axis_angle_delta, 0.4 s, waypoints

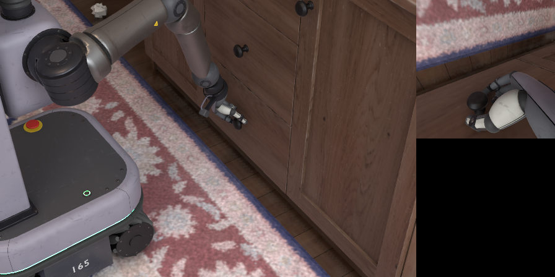R 549 -89 190, 52 -56 -64, 4 76 -64, 28, tips 12 11 104, 12 67 105, 5 37 62, -8 34 56. Camera -325 -1224 1402, 42 62 -66, 82 -58 -2

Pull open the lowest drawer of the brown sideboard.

position: 0.3 -0.3 -0.4; rotation: -0.94 -0.19 -0.29 0.9; gripper: 2.4; thumb: 0.0 0.5 0.0; index: 0.0 -0.5 0.0; middle: 0.0 0.0 -0.1; ring: 0.0 0.0 0.0
